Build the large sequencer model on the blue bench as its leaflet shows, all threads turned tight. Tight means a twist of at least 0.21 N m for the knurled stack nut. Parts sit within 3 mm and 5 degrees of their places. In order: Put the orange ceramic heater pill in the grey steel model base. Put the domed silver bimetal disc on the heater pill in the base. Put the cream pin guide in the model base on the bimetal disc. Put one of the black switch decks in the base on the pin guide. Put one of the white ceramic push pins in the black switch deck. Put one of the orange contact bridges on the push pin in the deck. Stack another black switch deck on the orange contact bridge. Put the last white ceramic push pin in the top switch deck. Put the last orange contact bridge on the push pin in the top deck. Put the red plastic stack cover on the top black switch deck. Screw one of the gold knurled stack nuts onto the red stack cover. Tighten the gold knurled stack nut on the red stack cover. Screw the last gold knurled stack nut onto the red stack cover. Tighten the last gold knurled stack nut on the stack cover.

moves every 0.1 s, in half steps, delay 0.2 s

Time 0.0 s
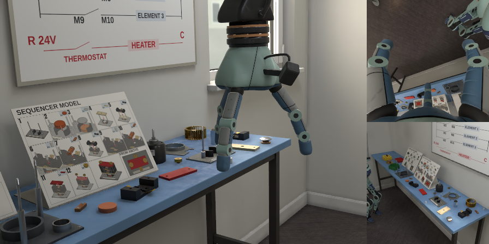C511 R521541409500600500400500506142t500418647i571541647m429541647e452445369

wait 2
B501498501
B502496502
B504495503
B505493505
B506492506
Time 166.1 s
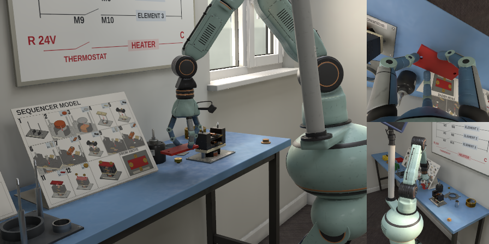C511 R499581610500600500431500428046t500472645i529514646m471514646e561454621

R549464588501492499500
R552474593501494499500
R554482597501494499500
R552488596501494499500
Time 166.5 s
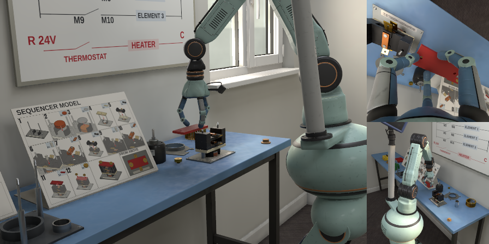C511 R511570631499600500436499424046t500472645i529514646m471514646e575447627

R548494589501494499500
R545502584
R534510565
R522520540
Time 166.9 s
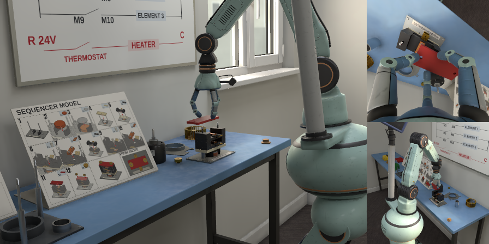C511 R521569648500600499439499421046t500472645i529514646m471514646e581446631

R512520519
R503510508503500500500
hold
hold
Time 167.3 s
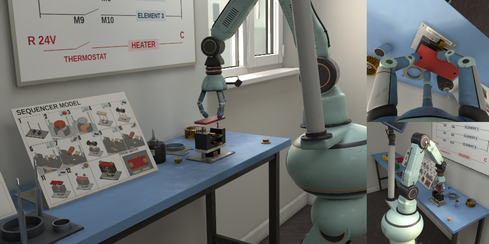C511 R525572656500600500439500421046t500472645i529514646m471514646e580446633

hold
R500504500499500501500
R501510501497498503500
R501512501
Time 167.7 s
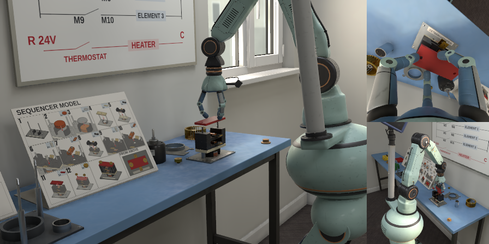C511 R525572656500600500439500421046t500472645i529514646m471514646e580446633

R500512500
R500510500
R500510500
R500508500
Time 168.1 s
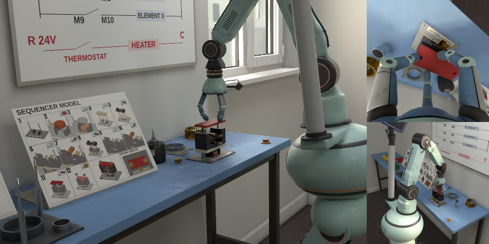C511 R525575657499600499439499420046t500472645i529514646m471514646e579447634

hold
hold
R500514500
R500526500
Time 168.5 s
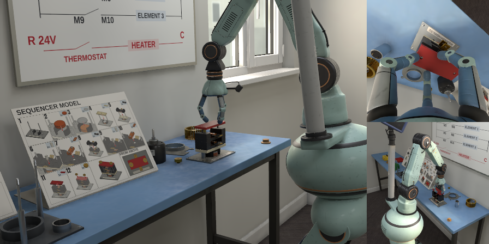C511 R525576657499600499439499420046t500472645i529514646m471514646e578447634

R500520500
R500506500
hold
hold
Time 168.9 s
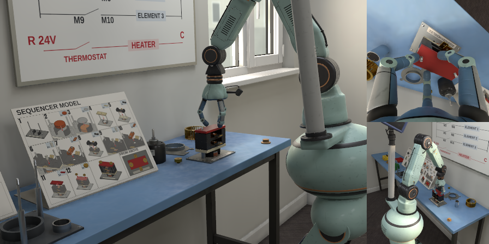C511 R525580657499600499439499421045t500472645i529514646m471514646e575449636

Ri491497497
Rt500499500i494499498m506500498
Rt500492501i501503500m499504500
Rt500487501i506506500m494506500
Ri507507500m493506500
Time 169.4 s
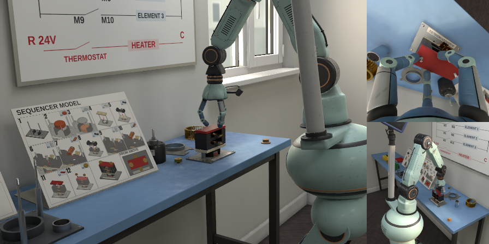C511 R525580656499600499439499421047t500470646i529515646m471515646e575449636

Ri506504500
hold
hold
hold
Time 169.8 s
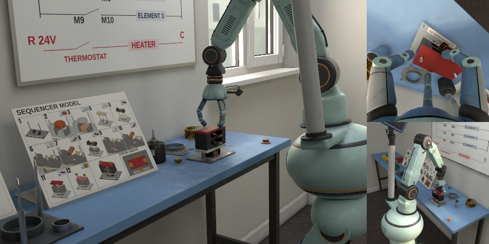C511 R525580656499600499439499421066t500459646i536521646m464520646e575449636

hold
R500498500
R500488500
R500478500
R500468500
R500464500
R500478500
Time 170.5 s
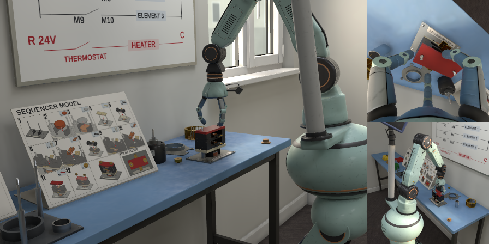C511 R525576657499600499439499421066t500459646i536521646m464521646e579447634

R500492500500500500500
hold
hold
R487486490500492500500t500505500i495497500m505498500
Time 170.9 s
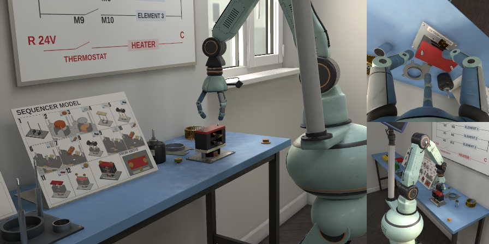C511 R525572657498600500439499421066t500459646i536521646m464521646e581446633

R470474480500484500500t500511500i490494500m510495500
R447482466500472500500m510494500
R429500455500460500500t500502500i496498500m503498500
R422512451500452500500t500502500i497499500m502498500
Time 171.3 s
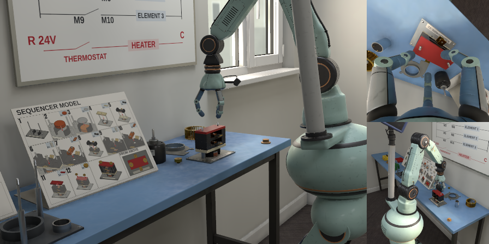C511 R520569654498600500446499416052t500467646i530517646m470518646e579446632

R422520451500448500500t500502500i497499500m502499500
R426530453500446500500t500507498i493496498m507496498
R434538457500446500500t500501500i499499500m501499500
R439554462500446500500t500504500i495497499m505497499
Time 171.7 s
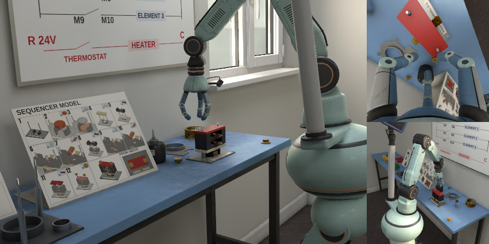C511 R504572643500600500480500402043t500470646i525515646m474515646e566452631

R447568466499446501500t500498501i503501501m498501501
R461580474499452501500
R474584484500460503500m497502501
R487570493500472503500
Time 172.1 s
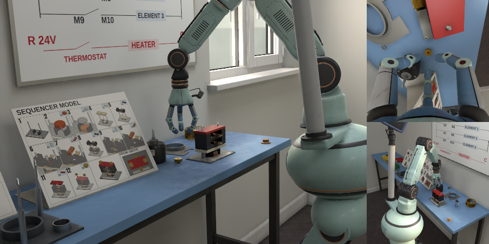C511 R491585635501600499521499402038t500473646i523513646m477513646e551462630

R496552499501484501500
R500528500
hold
R501502501499500501500
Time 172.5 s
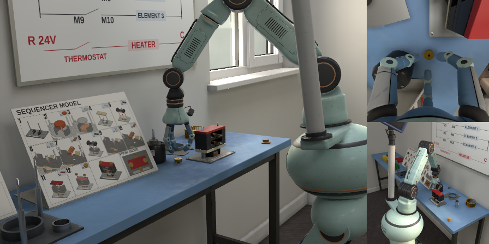C511 R489599633500600500539500408042t500471646i525514646m475514646e544468630

hold
R500500500
R501502499
R501516499
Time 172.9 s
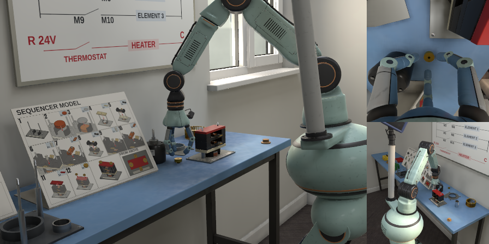C511 R489599633500600500539500408042t500471646i525514646m475514646e544468631

R501530496
R500532497
R500526500
R501516501
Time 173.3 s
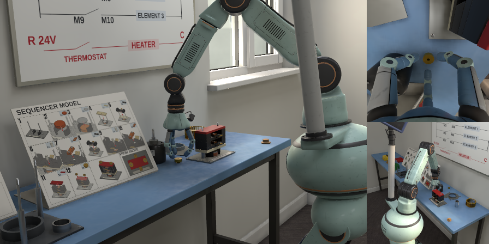C511 R489603632500600500539500408042t500471646i525514646m475514646e541471631

hold
hold
Rt500504500i496498500m504498500
hold
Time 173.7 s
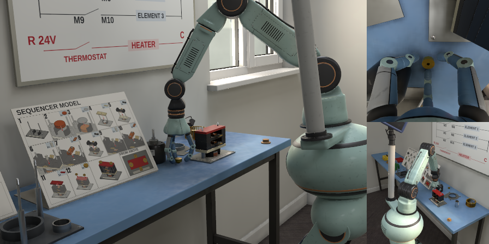C511 R489606633500600500539500408042t500471646i525514646m475514646e540472631

Rt500504500i496498500m504498500
Rt500504500i496498500m504498500
Rt500504500i496498500m504498500
Rt500504500i496498500m504498500
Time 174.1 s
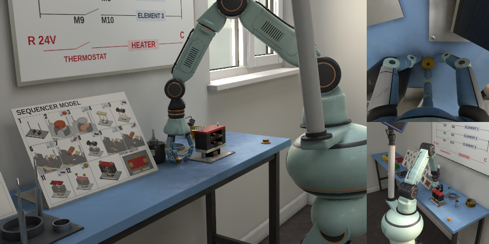C511 R489606633500600500539500408032t500476646i521512646m479512646e540472631

Rt500504500i496498500m504498500
Rt500504500i496498500m504498500
Rt500504500i500501500m499500500
Rt500501499i497498498m503498498
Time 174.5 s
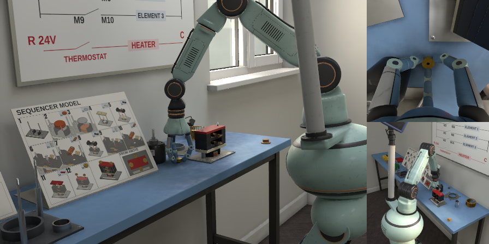C511 R489606633500600500539500408024t500481647i518510647m482511647e540472631

Rt500504498i492496496m508495496
Rt500507496i488493494m512493494
hold
hold
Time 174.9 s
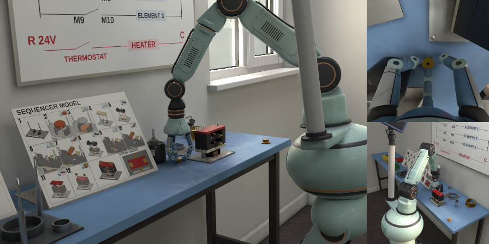C511 R489606633500600500539500408022t500481646i517510646m483509646e540472631

R500498500t500507497
R499494499
R500490500
R500486500
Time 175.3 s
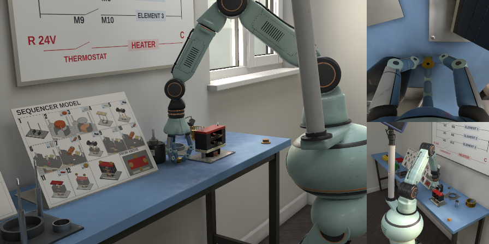C511 R489606633500600500539500408022t500482646i517510646m483509646e540472631

R501480499
R501474499
R501460501501496499500
R504440504500490500500
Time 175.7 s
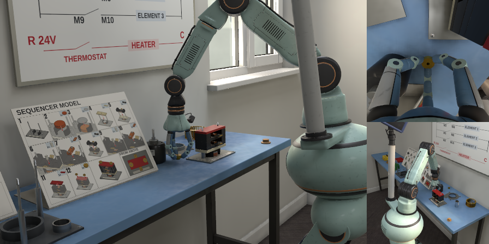C511 R489601632500600500539500408022t500482646i517510646m483509646e543470630

R514420508500484500500
R526410516500480500500
R543410530501474499500
R559420542500472497500i490494495m511495495
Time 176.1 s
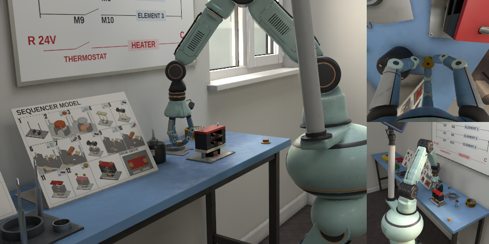C511 R492585634499600500548500413022t500482646i517510646m483509646e553460630

R572438552499470499500
R581456557500470500500
R587470560501474499500
R587482560500478497500
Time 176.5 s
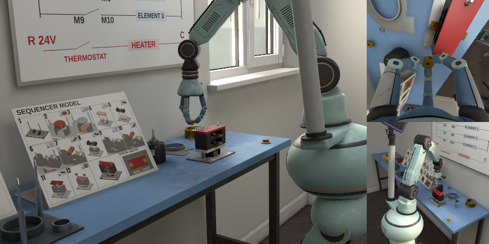C511 R507571645499600500567500426022t500482646i517509646m483510646e571450632

R579496556500484497500
R569508549501490499500
R546520533
R525526518
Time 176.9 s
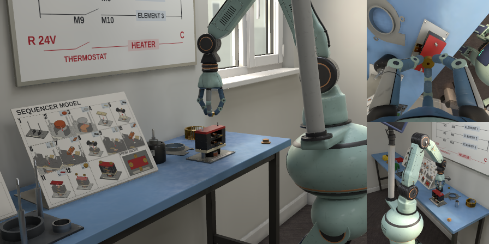C511 R524570657499600499576500434022t500482646i517509646m483510646e582446633

R507518507
hold
hold
hold
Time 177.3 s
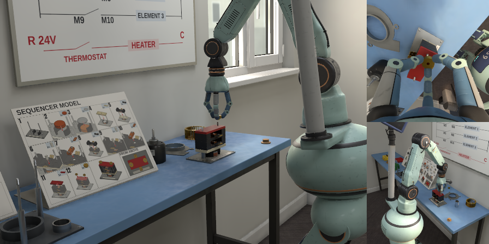C511 R527573660500600500576500435022t500482646i517509646m483510646e581446634

R499502501
R500506503
R500510503
R499512501
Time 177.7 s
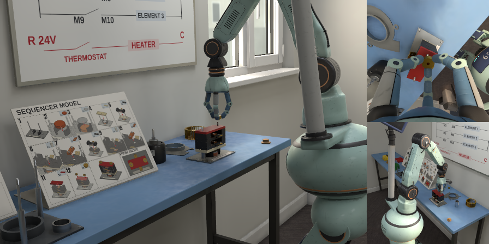C511 R527574660500600500576500435022t500482646i517509646m483510646e580446634

R500510500
R500510500
R500500500
Ri489495495m509495496
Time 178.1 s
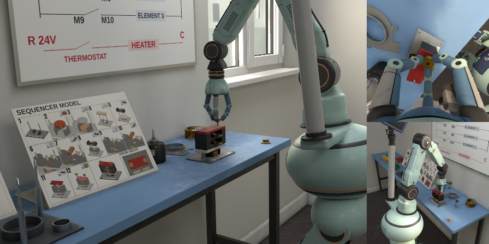C511 R527576660500600500576500435021t500482646i517509646m484510645e579447635

hold
hold
hold
hold
hold
